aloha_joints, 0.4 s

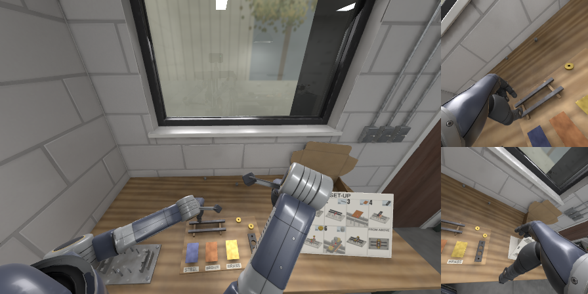R joints -70 65 51 108 -59 -98 -17, 467 -38 398, 0 0 -100, 100 0 0, 96, tips 15 -12 123, 21 106 124, 4 106 125, -13 107 122, -28 104 102. L joints 65 54 -99 101 21 -70 63, 504 258 164, 0 0 -100, -95 -31 0, 14, tips 15 -26 124, 16 -67 125, 6 -43 75, -10 -40 66, -21 -39 60. Torso joints 757. Base. Camera 120 31 803, 82 27 -51, 31 -95 0
[1.127, 0.945, -1.726, 1.762, 0.364, -1.229, 1.104, 0.15, 0.015, -0.026, 0.124, 0.016, -0.067, 0.125, 0.006, -0.043, 0.075, -0.010, -0.040, 0.066, -0.021, -0.039, 0.060, -1.219, 1.135, 0.886, 1.889, -1.031, -1.702, -0.288, 1.00, 0.015, -0.012, 0.123, 0.021, 0.106, 0.124, 0.004, 0.106, 0.125, -0.013, 0.107, 0.122, -0.028, 0.104, 0.102, 0.757, 0.000, 0.000, 0.000]

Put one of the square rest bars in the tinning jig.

[1.054, 0.858, -1.742, 1.610, 0.249, -1.172, 1.195, 0.15, 0.015, -0.026, 0.124, 0.015, -0.068, 0.125, 0.006, -0.043, 0.075, -0.010, -0.040, 0.067, -0.021, -0.039, 0.060, -1.221, 1.134, 0.885, 1.890, -1.033, -1.703, -0.287, 1.00, 0.015, -0.012, 0.123, 0.021, 0.106, 0.124, 0.004, 0.106, 0.125, -0.013, 0.107, 0.122, -0.028, 0.104, 0.102, 0.757, 0.000, 0.000, 0.000]
